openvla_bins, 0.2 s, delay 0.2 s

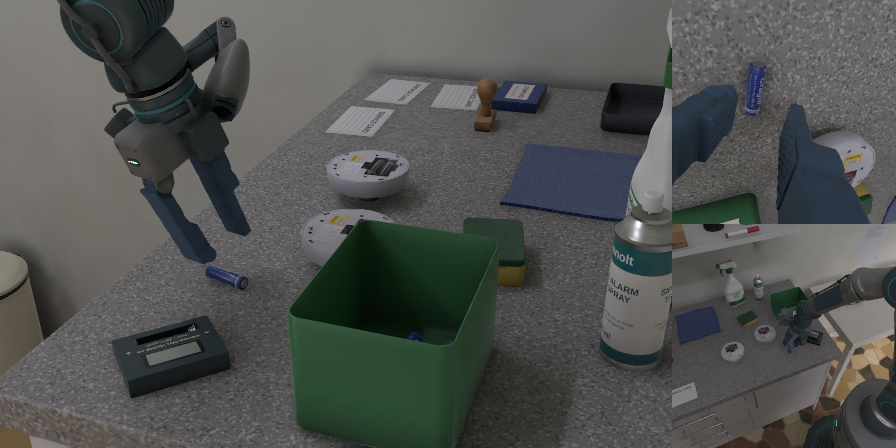R -109 2 843, 32 76 56, 61 -62 50, 36. Camera 443, -3 -89 -45

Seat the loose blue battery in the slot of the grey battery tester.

127 131 128 128 125 126 101
